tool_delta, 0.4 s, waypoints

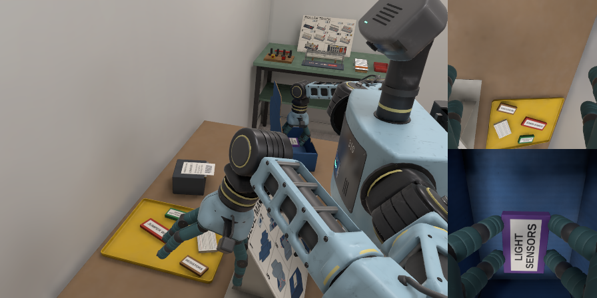R 317 713 1355, 0 100 -1, -100 0 -1, 36, tips 19 -23 130, 19 29 131, -19 28 131, -19 -24 131. L -16 465 457, -35 94 3, -93 -35 8, 112, tips 18 66 131, 19 -65 131, -19 -66 131, -19 66 131. Base. Camera 795, 2 49 87, 100 -4 0

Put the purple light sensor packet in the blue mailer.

R499500560500499500485t500512496i500479494m500480494r500519493 L500500500t500500500i500500500m500500500r500500500 B500500500
